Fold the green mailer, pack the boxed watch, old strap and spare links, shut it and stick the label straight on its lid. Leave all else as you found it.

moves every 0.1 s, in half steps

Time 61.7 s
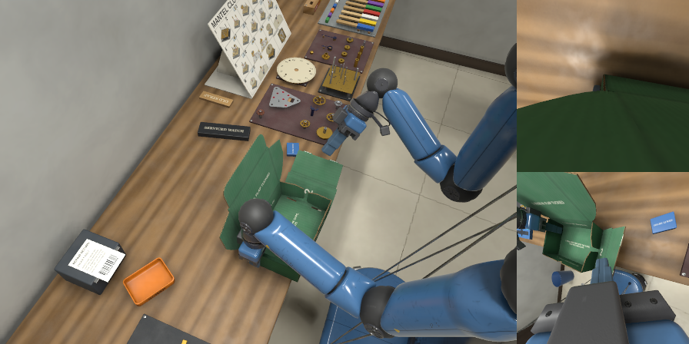C554 R553714420447577465504544590000e633702388 L505744353501600499544500590013e568698307

R510512520477526496500
R507512519477524496500
R504506511486516497500
R501502504
hold
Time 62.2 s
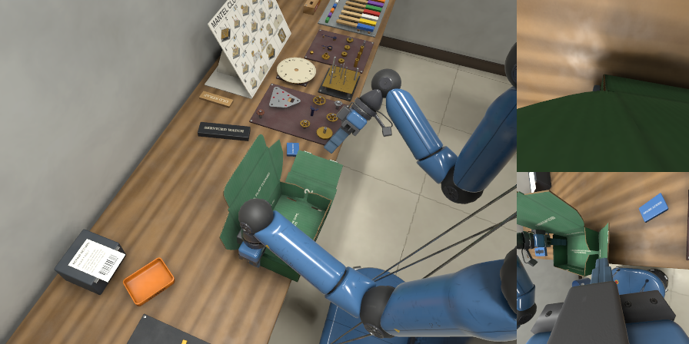C554 R555716424442573462520557580000e633702387 L505744353501600499544500590013e568698307

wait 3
R499500498
hold
R500500500
hold
hold
R504506509489510498500
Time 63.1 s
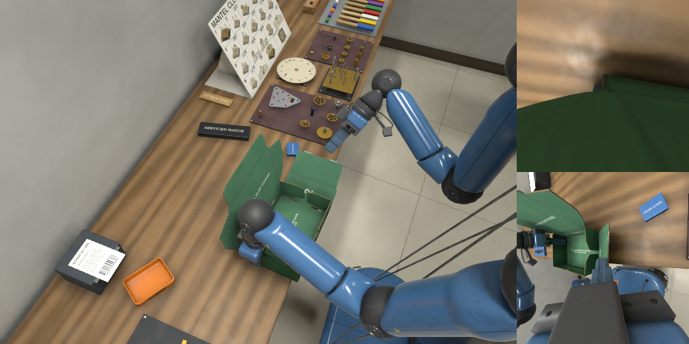C554 R555716424443573462520557580000e634702386 L505744353501600499544500590013e568698307

R506512517477522496500
R506528517475522501500
R503548507474518506500
R492562486478512509500
R481562467485506510500
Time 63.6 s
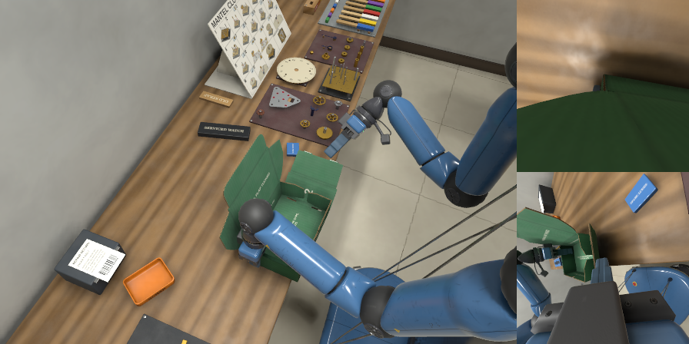C554 R556726426434562457530574560000e635702383 L505744353501600499544500590013e568698307

R479526463
R480484469500500500500
R479464474504500499500
R481464477506500498540
R484478485506502498540
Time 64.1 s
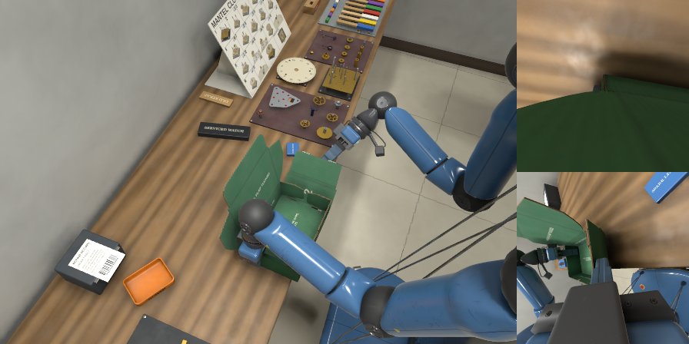C554 R550724417433561457529575560000e639701380 L505744353502600499544500590013e568697307

R487494494504502500540
R487500499503502501540
R487500499503504501540
R487498499504504500527
R486498497505504502527
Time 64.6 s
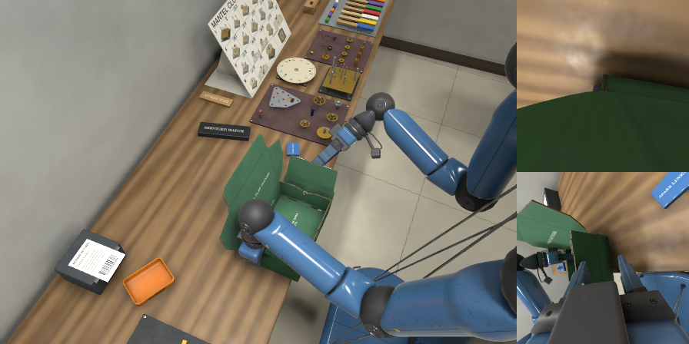C554 R547723416432562461531573562055e640701380 L505744353502600499544500590013e568697307

R474498488508508503500
R462496480513512506500
R457492476514514510500 L504512499499502496500
R456494474513514512500
R462502467512510508500
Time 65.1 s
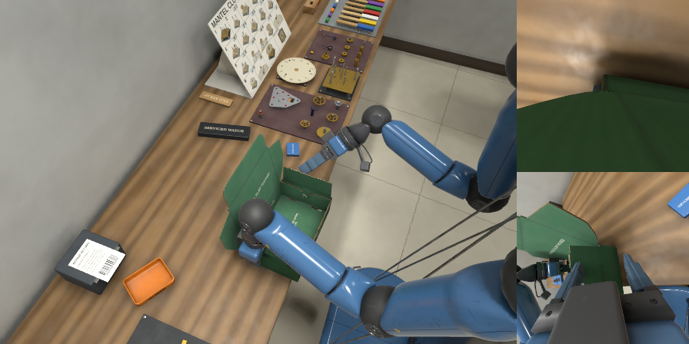C554 R537722410424561476533567566075e646700380 L505744353502600499544500590013e568697307

R471512462512508504500
R476520466512506504500
R480526471511506502487
R479530474513506499500
R478530476518504497483
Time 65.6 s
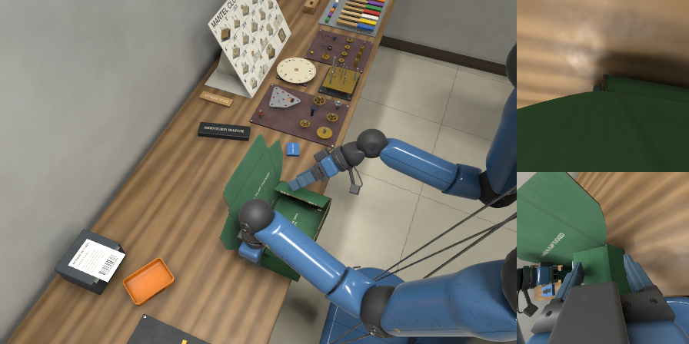C554 R531727402421561488536560572075e652699383 L505744353501600499544500590013e568697307

R484528485525502493500
R488526492531502486500
R490524495532500483500
R490524495532500483494
R491520499528500485500
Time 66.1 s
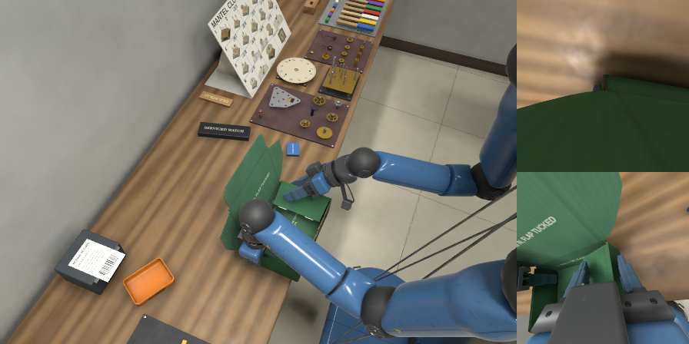C554 R528733399429570509542532585053e649700389 L505744353501600500544500590013e568698307

R493516498525498486500
R496514500525498486500
R499514503525500486490
R500518506521500488500
R500522506517500489490
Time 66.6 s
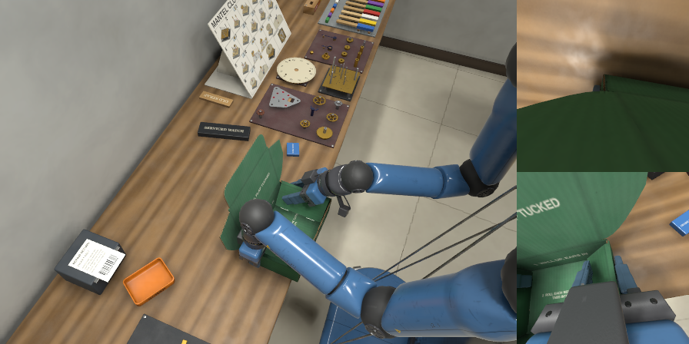C554 R528736400437573527544506589043e644701392 L505744353501600500544500590013e569698307

R502526510510500492490
R501526508501500497494
R500520506
hold
R499506503
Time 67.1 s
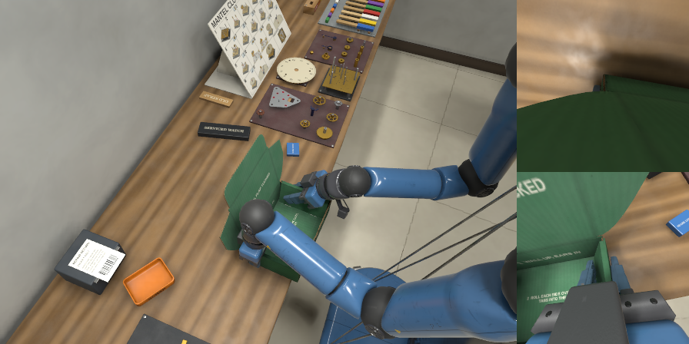C554 R529740401439574530544500590030e644701392 L505744353501600500544500590013e569698307

hold
R499506503499500496500
R499514498494500485503
R499522496488500475490
R500524494485500472490
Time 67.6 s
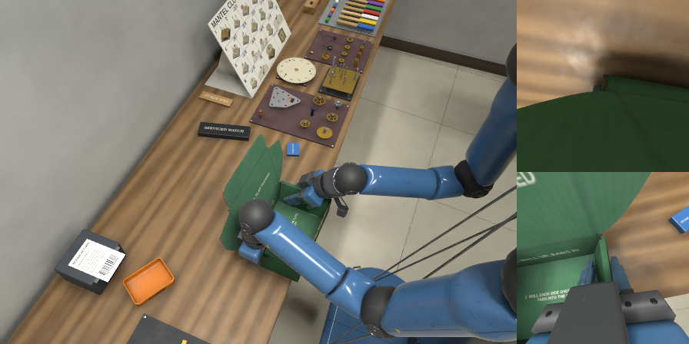C554 R529742401446580526544500590031e640702391 L505744353501600499544500590013e568698307

R504522494486502473469
R506516498491502482500
R505512502498500488500
R505508507
R505506507
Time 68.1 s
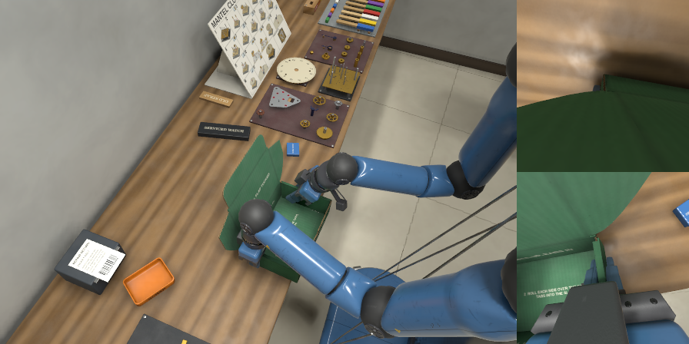C554 R530743402456587520544502590015e635702390 L505744352501600499544500590013e568698307

hold
R498504501499500498500
R494506502504500509500 L501510504504500505500
R491506504510500522500 L498510505507500512500
R489504504513502527500 L496508506510502515500
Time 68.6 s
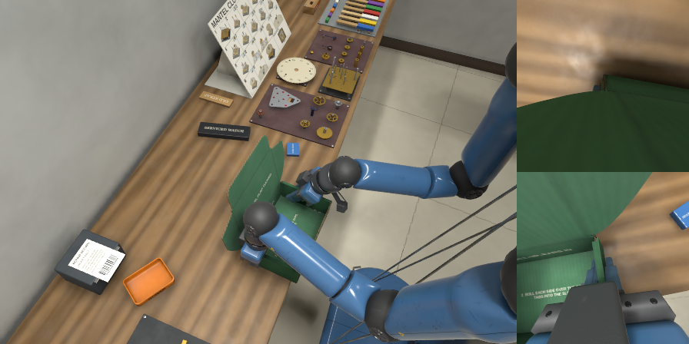C554 R530743403451584524544500590013e638702391 L505744353496600502544500590013e571698305

R487506505513502529500 L492506507512502519500
R489516504510500522500 L488506509514500525500
R491528504 L487508511514500527500
R492534501 L487508511514502527500
R492536501504502509510 L489504511514502525500
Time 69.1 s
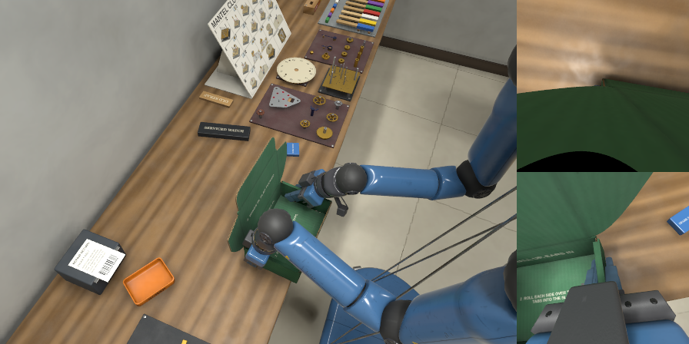C554 R529742403443577528544500590013e642702391 L503744353480598509544500590014e578700300

R494534500504502509504 L491502510509502518500
hold
hold
R494532500503502507521
R496520501501504504500
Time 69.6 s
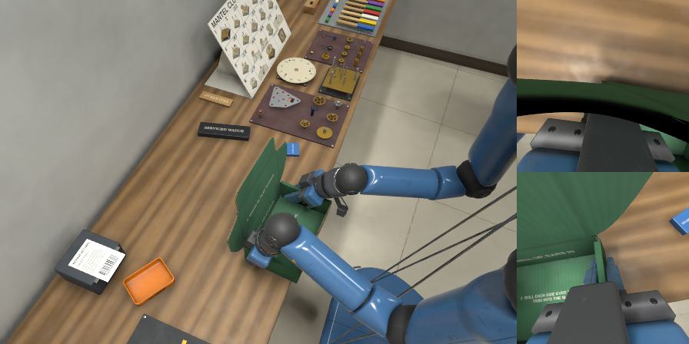C554 R529743403442577527543501590017e642702391 L503744354473595512544501590013e580701299

R497510503503504501500
R498496505503504501500
R500488504502504499500 L498504505504500505500
R500488504
R501494502500502500500
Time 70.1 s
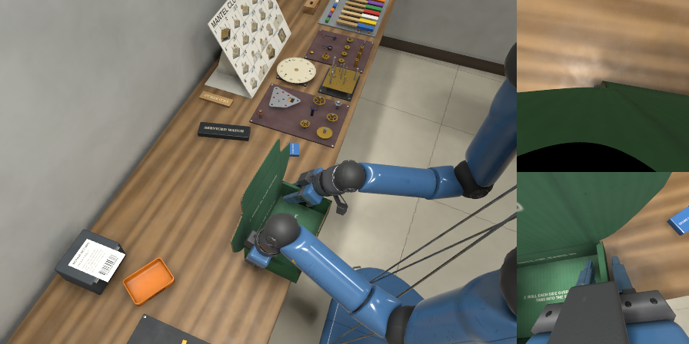C554 R529741403445579527544500590034e641702391 L502744354473595513544500590013e581701298

hold
hold
hold
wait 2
R501502502
hold
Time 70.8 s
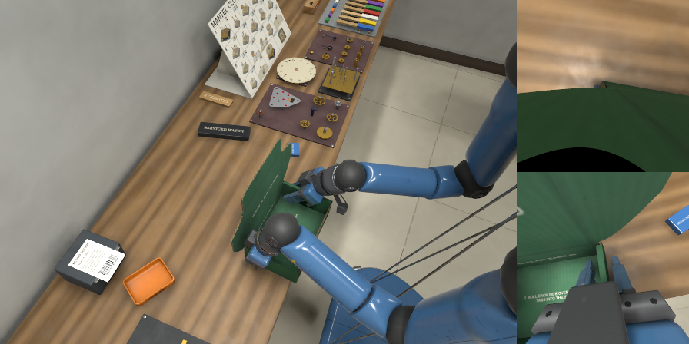C554 R529741403445579527545500590034e641702391 L502744354473595514545500589013e581701298

hold
hold
R502468499499500496500
R506436500495500491500
R506426500493500488500
R504432500495500487500 L493504505
